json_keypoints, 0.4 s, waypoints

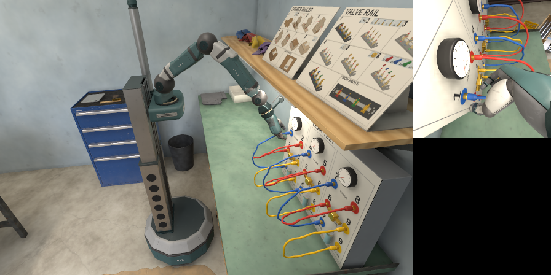R 661 -281 303, 69 31 -65, -16 -81 -56, 27, tips 15 18 124, 15 76 125, 6 43 74. Base. Camera 189 -1246 909, 6 85 -52, 99 -10 -6
{"arm": {"points": [578.9, -318.3, 381.8, 665.3, -261.6, 316.4, 657.6, -299.7, 290.1], "thumb": [15.3, 17.9, 124.2], "index": [14.8, 76.4, 125.1], "middle": [6.5, 43.5, 73.9]}, "base": [0.0, 0.0, 0.000]}

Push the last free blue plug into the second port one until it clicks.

{"arm": {"points": [552.8, -321.0, 387.6, 640.8, -267.2, 322.1, 632.2, -304.4, 296.2], "thumb": [15.2, 18.5, 124.3], "index": [14.8, 75.4, 125.1], "middle": [6.5, 43.6, 74.5]}, "base": [-0.1, 0.0, 0.000]}
